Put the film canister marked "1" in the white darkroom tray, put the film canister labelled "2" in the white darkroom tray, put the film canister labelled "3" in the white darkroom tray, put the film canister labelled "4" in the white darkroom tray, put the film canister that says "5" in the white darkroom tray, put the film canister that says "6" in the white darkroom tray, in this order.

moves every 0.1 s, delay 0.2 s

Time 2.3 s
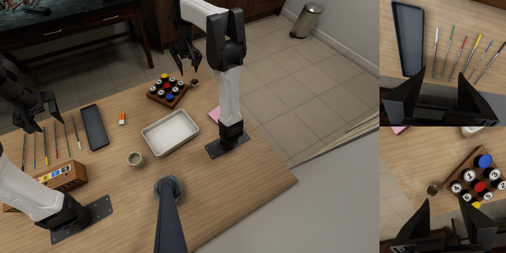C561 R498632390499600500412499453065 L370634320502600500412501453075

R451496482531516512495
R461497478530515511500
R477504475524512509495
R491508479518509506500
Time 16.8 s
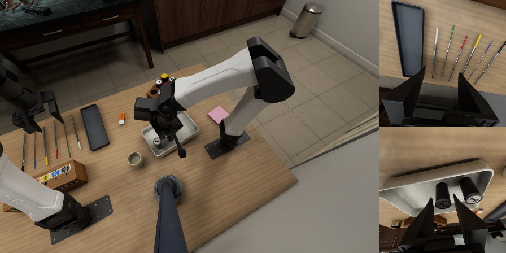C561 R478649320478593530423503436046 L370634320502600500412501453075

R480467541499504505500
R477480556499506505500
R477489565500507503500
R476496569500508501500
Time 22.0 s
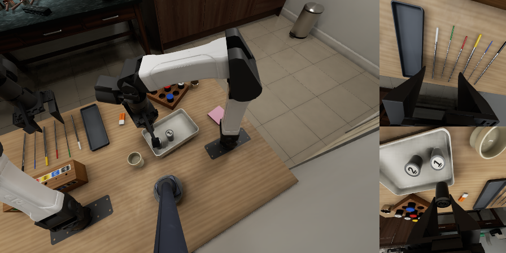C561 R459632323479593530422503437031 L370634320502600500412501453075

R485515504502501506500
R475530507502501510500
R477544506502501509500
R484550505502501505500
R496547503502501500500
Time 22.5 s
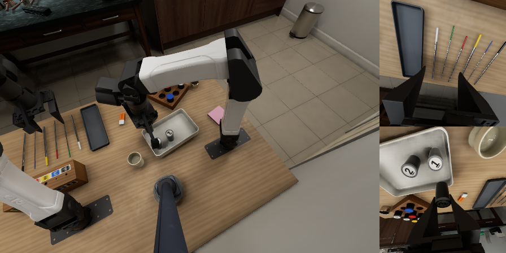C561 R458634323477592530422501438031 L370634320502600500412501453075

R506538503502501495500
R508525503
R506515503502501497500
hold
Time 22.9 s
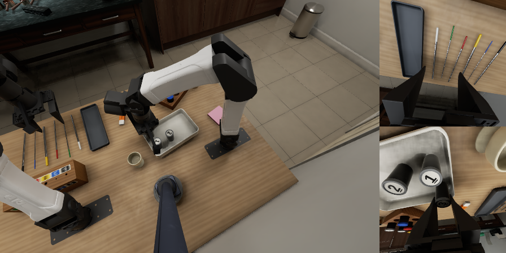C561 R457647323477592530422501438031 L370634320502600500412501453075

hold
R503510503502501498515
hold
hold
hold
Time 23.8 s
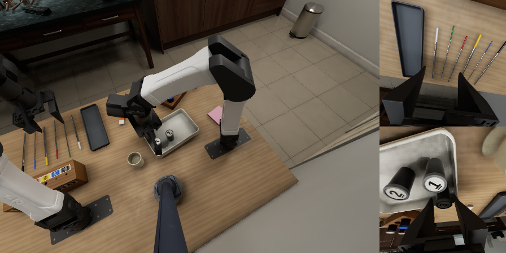C561 R458649323479593531422502438046 L370634320502600500412501453075

R507446524499501504500
R510461542499502506500
R519480555499503504500
R527493564499503501500
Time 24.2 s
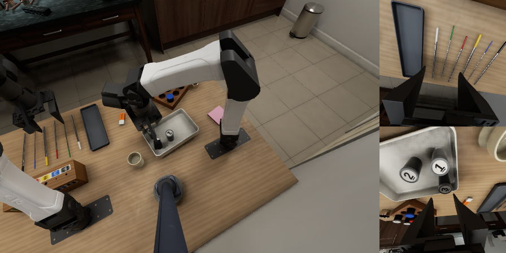C561 R459637326479593531421502439046 L370634320502600500412501453075

R533500567499503500500
R535502568500503500500
R532500570500503501500
R526497573501503502500
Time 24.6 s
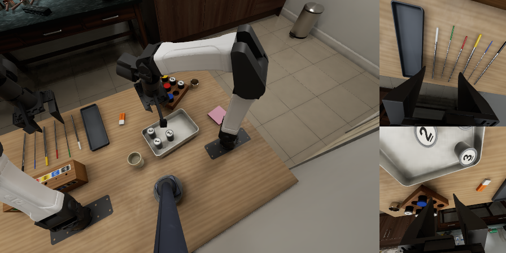C561 R467635346482593533415502447046 L370634320502600500412501453075

R523496576501504502500
R522496577501505502500
R520498576501505502500
R519501571502506502500
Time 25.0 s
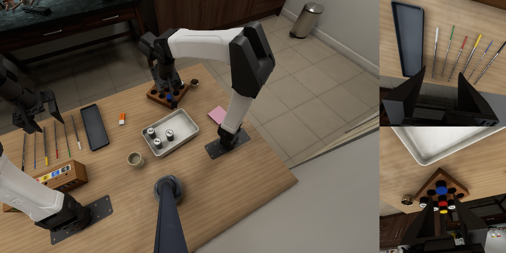C561 R478635366486593534410503456046 L370634320502600500412501453075

R518504558501506501500
R514506542500505501500
R507505527500503501500
R501503516
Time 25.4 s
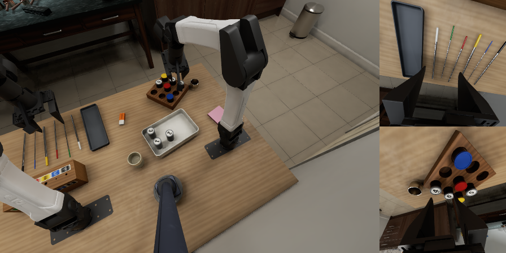C561 R485636385490593536406503466046 L370634320502600500412501453075

hold
R494499508501499502500
hold
hold
R492507508504499503500
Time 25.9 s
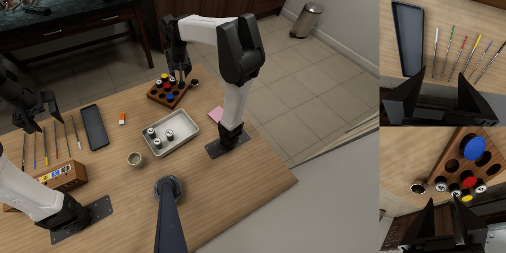C561 R488637389491593536405504468046 L370634320502600500412501453075

R490516508506498503500
R492530505504498502500
R498541498500498499495
R502538494498498497500
R503530493497498496495
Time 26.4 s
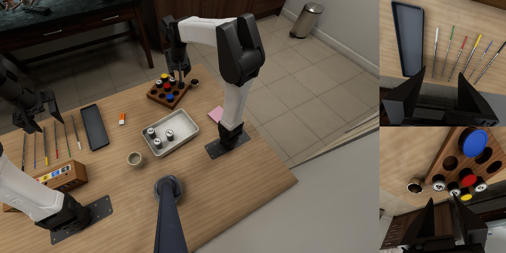C561 R486639390490592538405503468046 L370634320502600500412501453075

R502521495
R501513497499498498495
hold
R500508499500499498495
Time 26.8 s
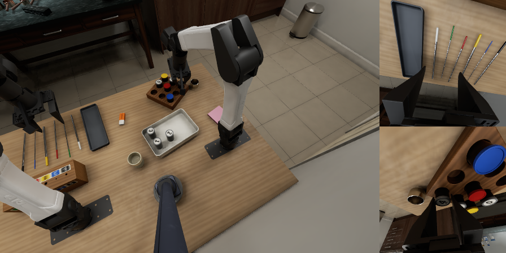C561 R488647388492593535405504468036 L370634320502600500412501453075

hold
R500508499500499498495
R500505498
R503492495499499498500
R506475492498499497500
R506459491
R505445491499499498500
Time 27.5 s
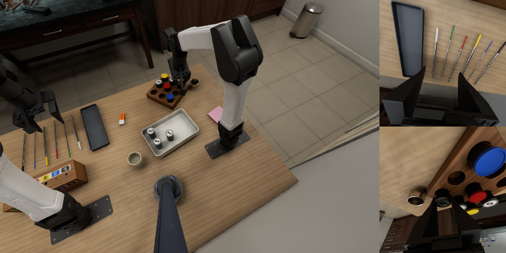C561 R488647388492593535405504468032 L370634320502600500412501453075

R504440487501500499500
R504445478502500500500
R507462460501499499500
R510480441500499498500
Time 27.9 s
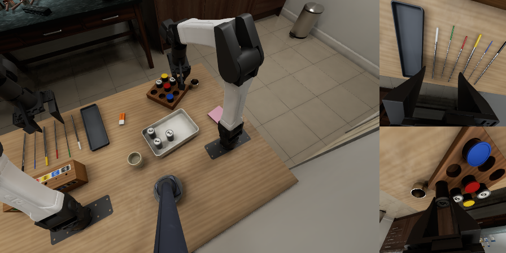C561 R488638388493594535406504468032 L370634320502600500412501453075

R513492428499498497500
R516502418498498496500
R516504418498499496500
R514502422500500497500
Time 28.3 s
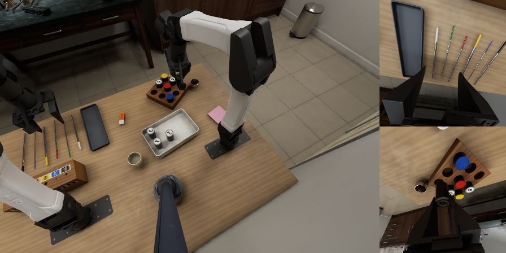C561 R488629376489592537407504464032 L370634320502600500412501453075

R513502426501501498500
R513504428502501499500
R513507434502500500500
R512509441502500500500
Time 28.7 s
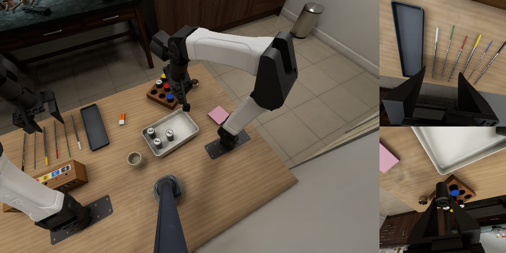C561 R489629353488593534410504457032 L370634320502600500412501453075

R509509454501500500500
R506509468501500500500
R505507482501501500500
hold
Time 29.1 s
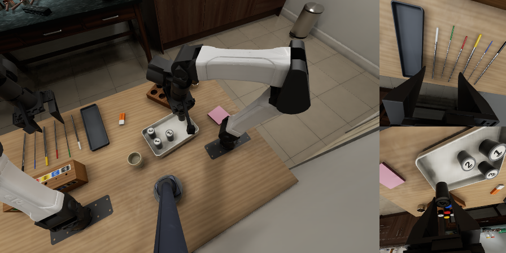C561 R490631334484593533413503451032 L370634320502600500412501453075

hold
hold
R489511503503502507500
R477523504504502512500
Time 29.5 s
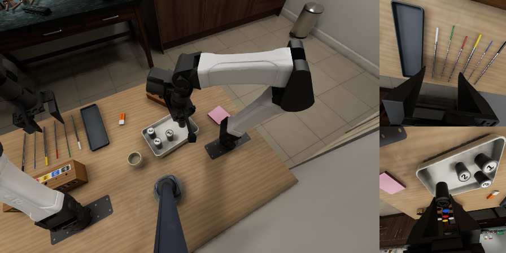C561 R491633329484593533413503450032 L370634320502600500412501453075

R476537503
R480544502503501509500
R492541501502501503500
R504536500501501498500
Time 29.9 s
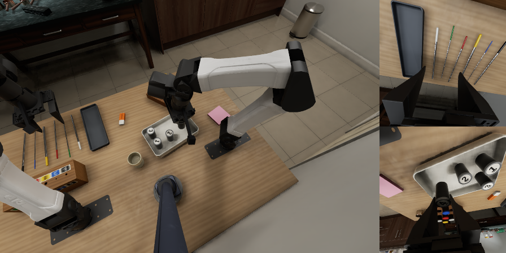C561 R490638329482592534413501451032 L370634320502600500412501453075

R507525500501501496500
hold
hold
R503509501501501499514
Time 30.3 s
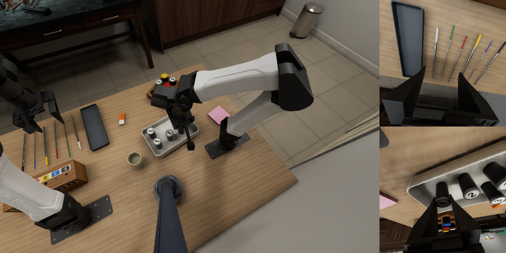C561 R490648329482592534413501451032 L370634320502600500412501453075

hold
hold
hold
R500501501501501499500
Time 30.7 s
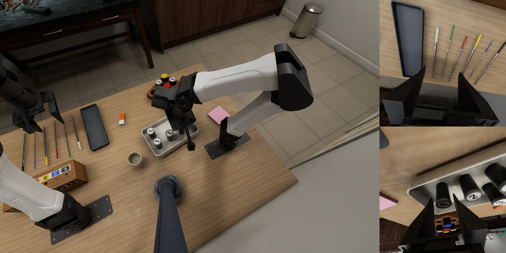C561 R490649329483593534413502451046 L370634320502600500412501453075

R508486500501500496500
R514469500500499494500
R506456506499498496500
R490451516499497501500
R474459532500498505500
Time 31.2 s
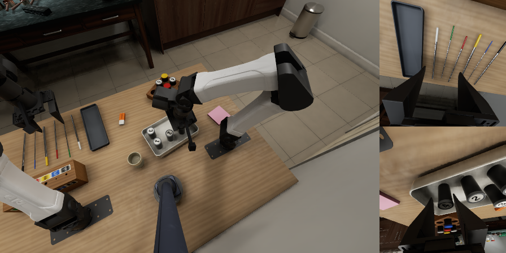C561 R492648328485593533413503451046 L370634320502600500412501453075

R465473547501499506500
R462488558500500503500
R460497566500500501500
R460499569500501501500
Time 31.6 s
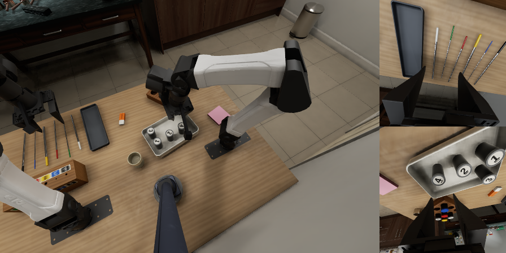C561 R487635336482592535412500452046 L370634320502600500412501453075

R462498570500501501500
R467499567499502499500
R472500564498502497500
R472502562497503497500
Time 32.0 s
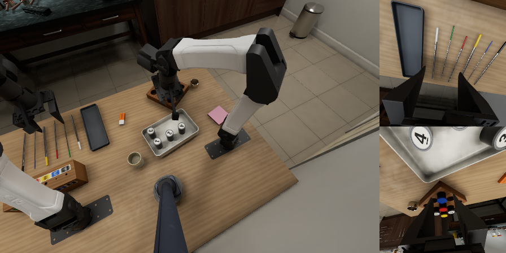C561 R478635354486593535409502458046 L370634320502600500412501453075

R473505560497503497500
R475507555496503497500
R478509549497504497500
R482509539497504498500
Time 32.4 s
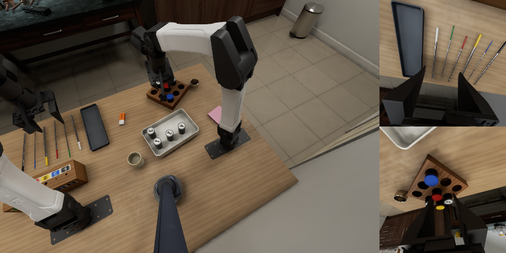C561 R468635373489593536407503463046 L370634320502600500412501453075

R487509528498503498500
R493507516
hold
hold
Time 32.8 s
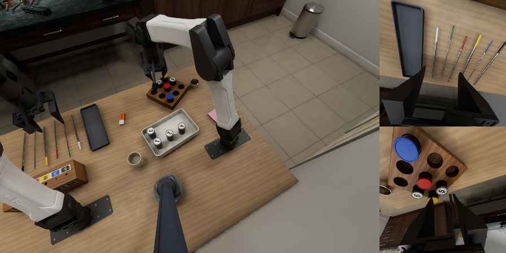C561 R461637387490593536406503467046 L370634320502600500412501453075

hold
R498513507500500502500
R494523511502500504500
R495535510501500503500
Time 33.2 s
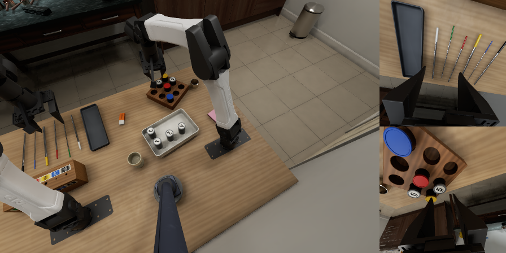C561 R460637389491593536405503468046 L370634320502600500412501453075

R499545505499500501495
R503540500497499498500
R504531498496499497495
R504522498
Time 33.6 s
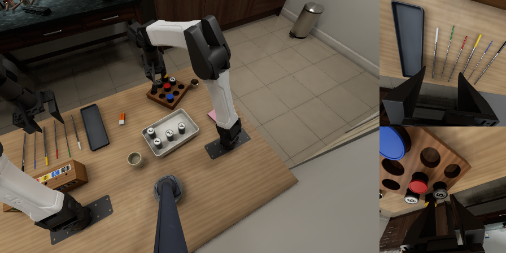C561 R460644390490593537405503468041 L370634320502600500412501453075

R503515499498499499495
hold
R502512499498499499495
hold
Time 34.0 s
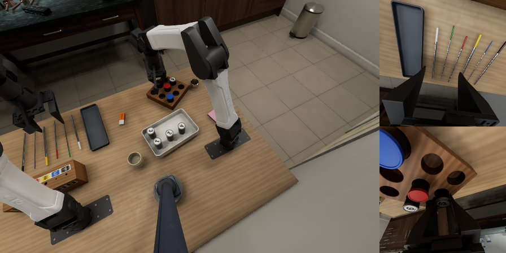C561 R461647390492593535405504468032 L370634320502600500412501453075

R502512499498499499495
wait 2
R506490496
R509470493
R509453492
R507439492499500500500
R505437485500499501500
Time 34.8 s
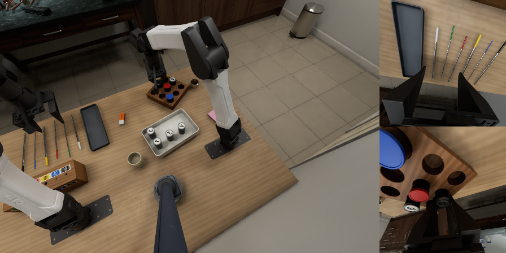C561 R461647389492593535405504468032 L370634320502600500412501453075

R504444476501499503500
R505459462503498503500
R506474448504497503500
R509486434503496502500
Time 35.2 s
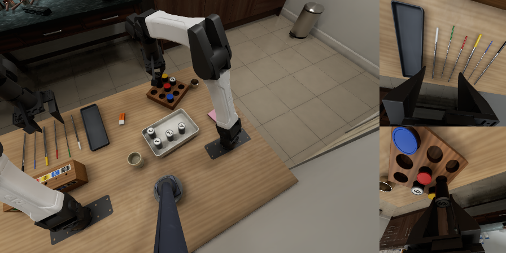C561 R462633388491593536405503468032 L370634320502600500412501453075

R514495427502496501500
R516498428502496501500
R517498429503497501500
R517498428503497501500
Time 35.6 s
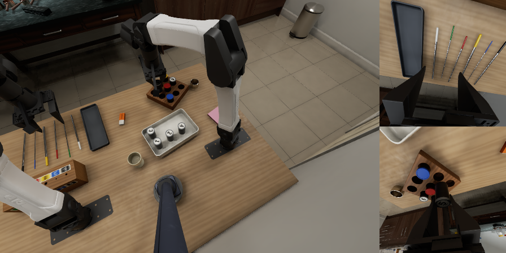C561 R464630368489593535408504461032 L370634320502600500412501453075

R516498428503497501500
R514501434502497502500
R513504442502498502500
R510506456502498502500
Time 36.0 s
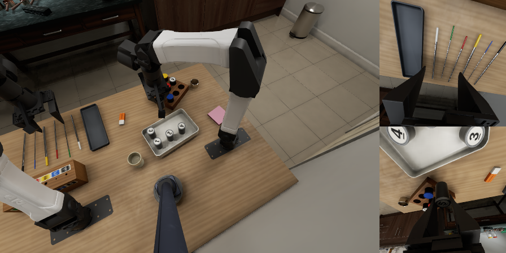C561 R468630347486593534412503453032 L370634320502600500412501453075

R505506469502499503500
hold
R500501494
hold
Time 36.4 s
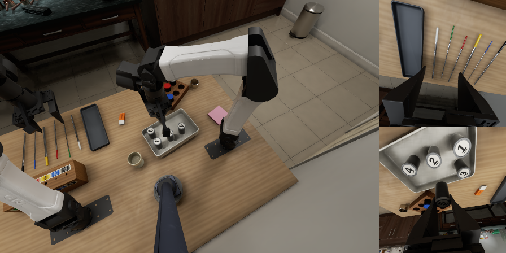C561 R470632332483593533415503448032 L370634320502600500412501453075

hold
R485513503503501508500
R475528504503501511500
R476542504
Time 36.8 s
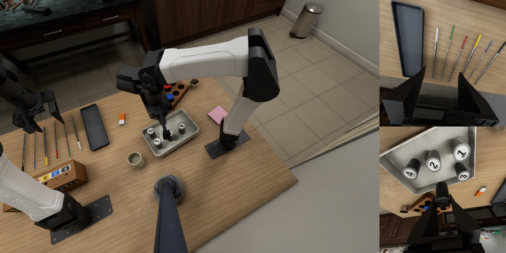C561 R471632331483593533414503449032 L370634320502600500412501453075

R482548503502501507500
R494544502501501501500
R505537500501501496500
R508525500501501496500
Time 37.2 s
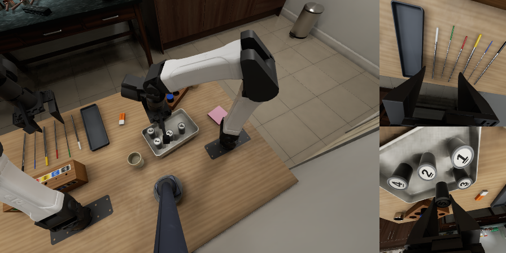C561 R468643332479592534414499449032 L370634320502600500412501453075

hold
hold
R504510501501501498514
hold
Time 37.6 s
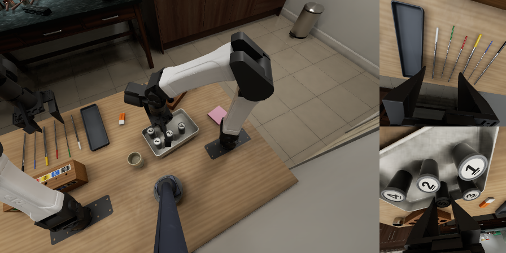C561 R469648331482592534414502449032 L370634320502600500412501453075

hold
R502507501
R502503501
R509486500501500496500
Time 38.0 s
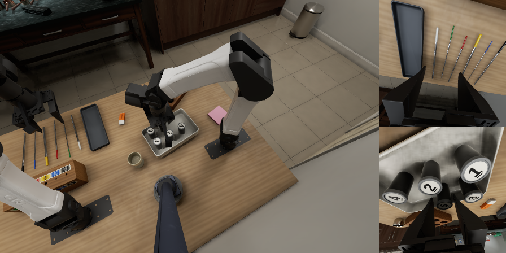C561 R470649331482593533414502449046 L370634320502600500412501453075

R515468501500499494500
R512455507499499496500
R501448517499498501500
R493456533500498505500
R491472550500499506500
